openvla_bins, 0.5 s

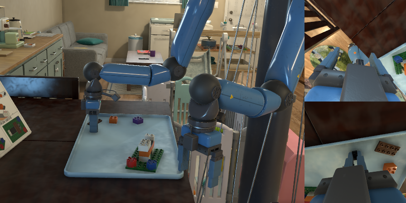R -226 103 1434, -4 96 29, -6 -30 95, 15. L 116 183 943, -4 95 29, -64 -25 73, 94. Base. Camera 547, 4 -96 -29

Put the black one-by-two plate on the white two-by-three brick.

128 128 128 127 128 129 83 128 128 128 128 128 128 255 128 128 128
